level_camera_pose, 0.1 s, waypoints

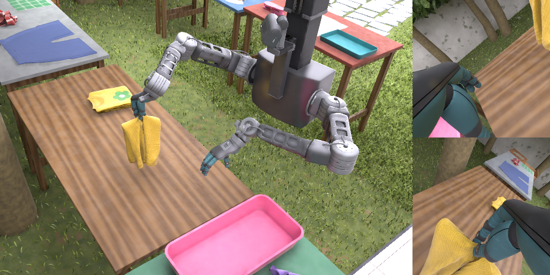R -220 1012 1355, -1 100 -4, -72 2 70, 0, tips 15 41 125, 22 54 127, 2 50 125, -13 47 122. L 106 1114 1170, -15 99 -8, 88 17 44, 96, tips 15 10 124, 21 -104 124, 4 -105 125, -13 -105 121. Base. Camera 1335, 4 63 77, 100 -6 0
R445753589499600496428502570000t500500500i500500500m500500500r500500500 L526778543485599492588517544096t500500500i500500500m500500500r500500500 B500500500

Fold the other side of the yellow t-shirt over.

R440752594498600498424500565000t506542474i497471485m504488493 L526778542r500501500
